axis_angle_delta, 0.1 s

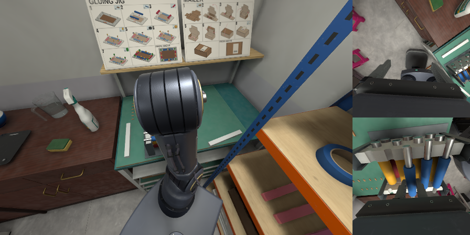R 297 -358 157, 24 24 -94, -70 71 0, 25. L 458 146 391, 0 0 -100, 0 -100 0, 110. Base. Head -58 49. Camera 13 -66 638, 35 -56 -75, -85 -53 0

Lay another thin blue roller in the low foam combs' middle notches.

right position: 0.0 0.0 -1.6; rotation: 0.93 -0.28 0.24 0.1; gripper: 1.4
left position: 0.0 0.0 0.0
base: 0.0 0.0 0.0
head: 0.1 -0.1
